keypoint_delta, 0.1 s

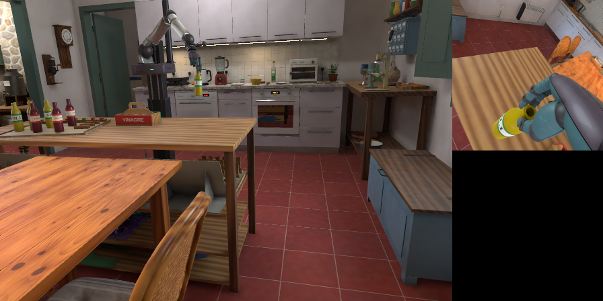R -184 43 2128, 7 100 1, 31 -1 -95, 15, tips 14 29 124, 24 57 125, 5 60 124, -10 43 56, -22 42 51. Base. Camera 1190, -1 27 96, 100 4 0

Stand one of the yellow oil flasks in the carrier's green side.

R501499500504500486495500513t500521493i499494498m500486492r500500500l501499501 B500487500
